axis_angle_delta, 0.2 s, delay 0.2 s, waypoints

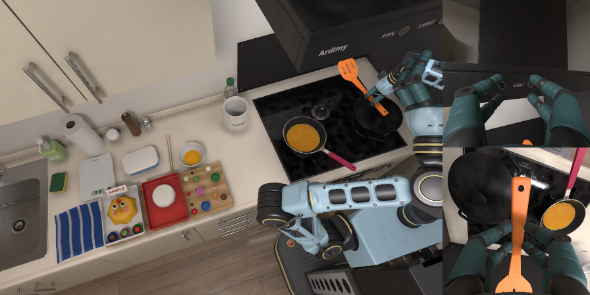R 516 -236 1149, 15 5 -99, -29 96 0, 15, tips 18 -12 130, 19 19 131, -19 16 131, -19 -14 130. L 266 75 1696, 84 -34 41, -37 -93 0, 41, tips 19 28 131, 19 -28 131, -19 -28 131, -19 28 131. Base. Camera 45 521 2061, 44 -9 -89, -29 -95 -5

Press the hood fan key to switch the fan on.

right position: -0.1 0.1 0.1; gripper: 0.1; thumb: 0.0 2.6 -1.4; index: 0.0 -4.3 -2.9; middle: 0.0 -4.4 -3.3; ring: 0.0 4.0 -2.9
left position: 4.0 -1.7 1.6; rotation: -0.83 0.54 0.12 0.4; gripper: 4.0; thumb: 0.0 0.1 0.0; index: 0.0 0.1 -0.1; middle: 0.0 0.1 -0.1; ring: 0.0 -0.1 -0.1
base: 0.0 0.0 0.0
